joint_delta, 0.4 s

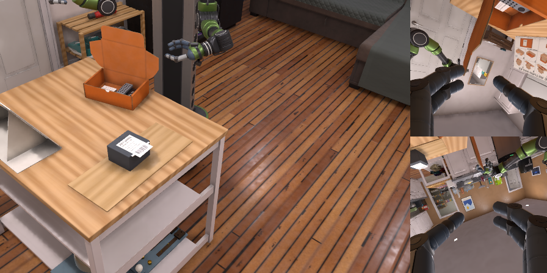R joints 47 10 118 75 -97 -137, 458 -314 395, 18 97 -16, -95 22 24, 40, tips 0 -29 145, 12 28 147, -12 28 147. L joints 26 1 103 70 -80 -157, 502 171 252, 1 -99 -17, 97 5 -24, 40, tips 0 29 145, 12 -28 146, -12 -28 146. Torso joints 668. Base. Camera 1992 661 1051, -76 -16 -63, -25 97 6

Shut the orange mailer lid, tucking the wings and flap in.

R500500501500500500499t500500500i500500500m500500500 L500500499500500500499t500500500i500501500m500500500 B497490503
